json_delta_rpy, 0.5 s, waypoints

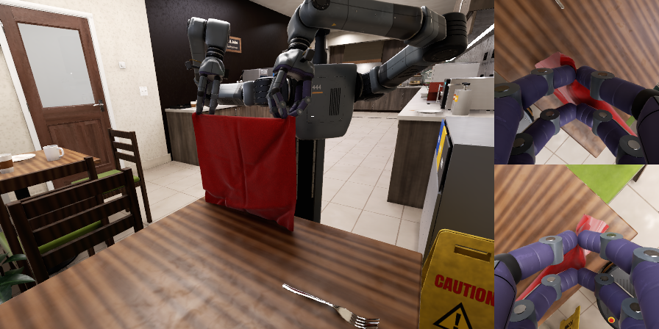R 220 -491 1109, 21 -26 -94, -97 2 -23, 0, tips 22 -7 176, 22 10 176, -22 7 176, -22 -5 176. L 435 -277 1107, 31 -31 -90, -1 -95 33, 0, tips 22 8 177, 22 -10 177, -22 -7 177, -22 7 177. Camera 1090 -485 1194, -94 14 -32, 16 99 -4

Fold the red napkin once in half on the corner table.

{"right": {"position": {"x": 46.1, "y": -45.3, "z": -63.1}, "rotation": {"roll": 0.4, "pitch": 3.4, "yaw": -0.4}, "thumb": {"thumb_x": -0.1, "thumb_y": 31.4, "thumb_z": -18.7}, "index": {"index_x": 0.0, "index_y": -43.9, "index_z": -28.0}, "middle": {"middle_x": 0.0, "middle_y": -43.3, "middle_z": -29.3}, "ring": {"ring_x": 0.0, "ring_y": 42.8, "ring_z": -29.9}}, "left": {"position": {"x": 44.9, "y": -44.1, "z": -62.4}, "rotation": {"roll": 0.1, "pitch": 0.2, "yaw": 0.0}, "thumb": {"thumb_x": 0.0, "thumb_y": -25.1, "thumb_z": -14.0}, "index": {"index_x": 0.0, "index_y": 35.0, "index_z": -20.0}, "middle": {"middle_x": 0.0, "middle_y": 36.1, "middle_z": -22.0}, "ring": {"ring_x": 0.0, "ring_y": -36.0, "ring_z": -22.0}}}
